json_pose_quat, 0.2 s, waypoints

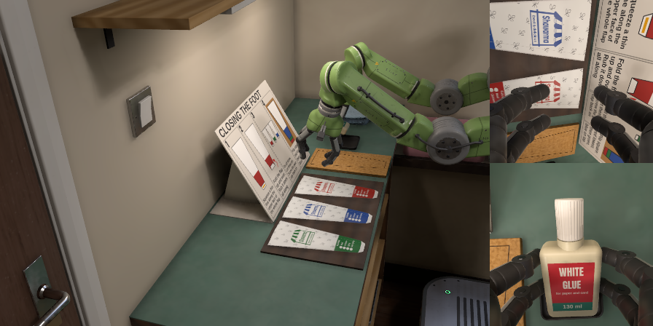R 590 -207 858, 30 -1 -95, -4 -100 0, 52, tips 18 -34 146, 18 34 146, -18 34 146, -18 -34 146. L 561 199 934, 27 -16 -95, 96 4 26, 45, tips 18 30 147, 18 -30 147, -18 -30 147, -18 30 147. Base. Camera 281 1422 1572, 33 -82 -46, -94 -34 -6
{"right": {"position": [0.590, -0.207, 0.858], "rotation": [0.004, 0.988, -0.018, 0.153], "gripper": 0.052, "thumb": [0.018, -0.034, 0.146], "index": [0.018, 0.034, 0.146], "middle": [-0.018, 0.034, 0.146], "ring": [-0.018, -0.034, 0.146]}, "left": {"position": [0.561, 0.199, 0.934], "rotation": [0.152, 0.691, 0.706, 0.038], "gripper": 0.045, "thumb": [0.018, 0.030, 0.147], "index": [0.018, -0.030, 0.147], "middle": [-0.018, -0.030, 0.147], "ring": [-0.018, 0.030, 0.147]}, "base": [0.000, 0.000, 0.000]}

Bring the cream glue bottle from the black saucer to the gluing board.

{"right": {"position": [0.578, -0.207, 0.861], "rotation": [0.009, 0.965, -0.026, 0.261], "gripper": 0.037, "thumb": [0.018, -0.016, 0.141], "index": [0.018, 0.007, 0.139], "middle": [-0.018, 0.008, 0.139], "ring": [-0.018, -0.006, 0.138]}, "left": {"rotation": [0.152, 0.691, 0.706, 0.039], "thumb": [0.018, 0.031, 0.147]}}
